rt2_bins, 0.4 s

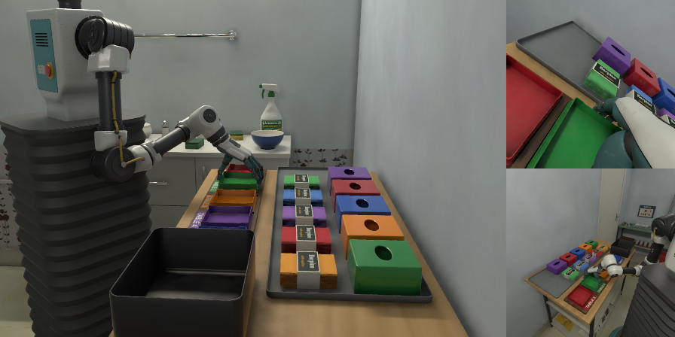R 340 -331 40, 4 3 -100, 65 -76 0, 96, tips 15 -20 119, 21 111 122, 4 110 123, -12 109 121, -28 103 103. Base. Camera -651 -1381 486, 68 68 -28, 71 -71 -1

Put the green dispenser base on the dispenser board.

0 129 128 126 128 128 128 0 128 128 128 128 128 128 128 128 128 128 128 128 128 128 128 128 128 128
